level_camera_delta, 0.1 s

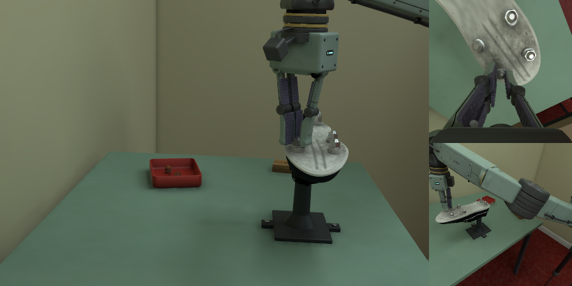R 130 182 782, 0 100 0, 75 0 -66, 13. Base. Camera 399, 1 25 97, 100 -3 0

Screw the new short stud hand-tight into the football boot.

R500500500500557500487 B500500500
